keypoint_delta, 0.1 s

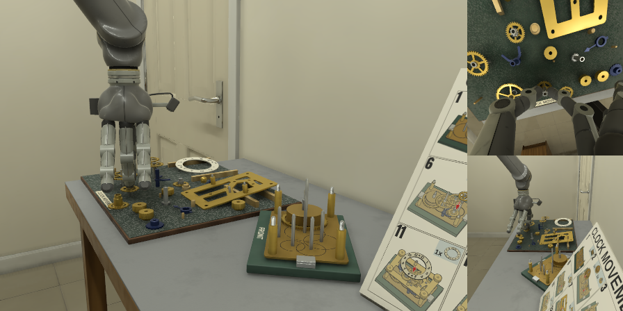R -205 212 747, 1 100 -5, 22 -5 -98, 7, tips 0 -16 176, 30 125 157, 0 14 179, -30 125 157. Base. Camera 267, 0 22 97, 100 -1 0

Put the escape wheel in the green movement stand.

R500500500501500494499501506t500504497i500494505m500491495r500495505
